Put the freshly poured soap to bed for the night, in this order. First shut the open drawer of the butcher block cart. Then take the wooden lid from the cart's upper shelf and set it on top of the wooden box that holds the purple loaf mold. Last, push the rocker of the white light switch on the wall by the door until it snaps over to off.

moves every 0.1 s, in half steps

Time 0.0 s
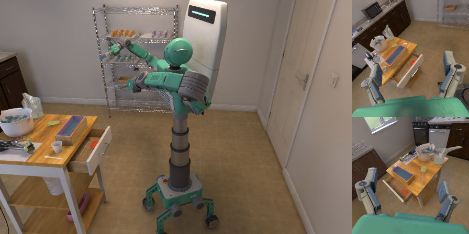C530 R369630679433535435448541575116e455663759 L432636564436541565574512566116e520594465

R504496497500500500489 L504498499
R498510488502498502500
R492532473506496501474
R485556456511494502500
R481574442513492504484
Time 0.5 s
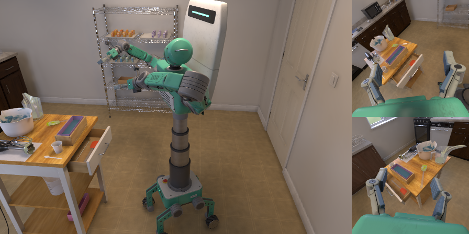C530 R366639673435538435445536576086e454662759 L432636564436541565574512566116e520594465

R481584434515490506500
R483588434515490506481
R487588431515492504500 L504496497
R489588431515494504481
R495588430515494506500
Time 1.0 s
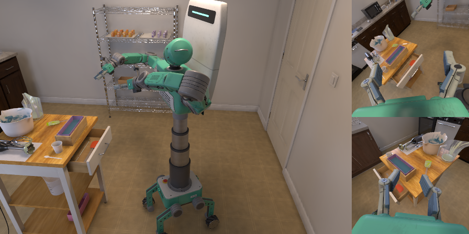C530 R361663656438544435438524575043e446655757 L432636564436541565574512566116e521594466

R497588432515496506482
R501588431515496504500
R507588430515498504482
R511586429515498504500
R517586428515500504485
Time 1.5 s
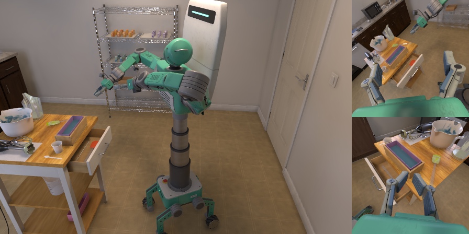C530 R361687638438550440436512576009e429645749 L432636564436541565574512566116e521594466

R521584430515502504500e408486430
R527582429515504504500
R534580432512506502500
R540580433512506502500
R546578434510510500500
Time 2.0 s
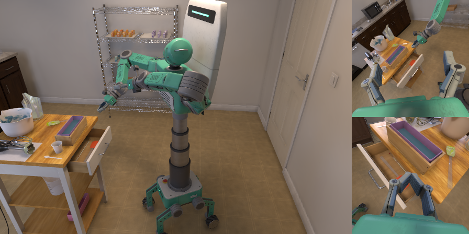C530 R369709620435556449439501579000e406645728 L432636563436541565574512566116e520594465

R550574435508516499500
R559572436505520495500
R565570437503522495500
R567568439503522495500
R567568441503522495500
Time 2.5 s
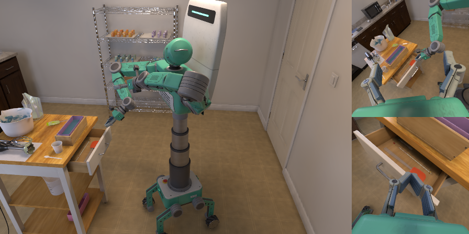C530 R384729603429560464454500589000e390660696 L432636563436541565574512566116e520594465

R564570441503524495500
R561572440501524496500
R555576439501524494500
R547578440501524494500
R528582445501524494500
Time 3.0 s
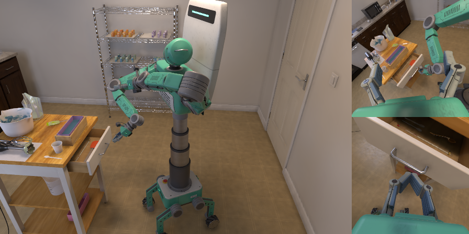C530 R398749587426564481475500597000e393682665 L432636563436541565574512566116e520594465

R501580453501522496500
R473562470501514496500
R456534489500506498500
R450510502
R455500507
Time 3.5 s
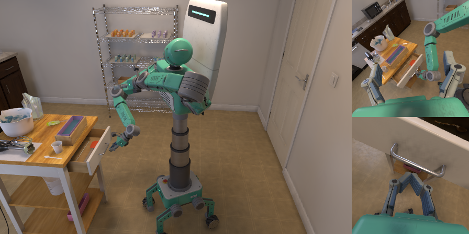C530 R389761581426566488484500599000e398690657 L432636563436541565574512566116e520594465

R457496507
R455496507
R446496507
R438496508
R435496508
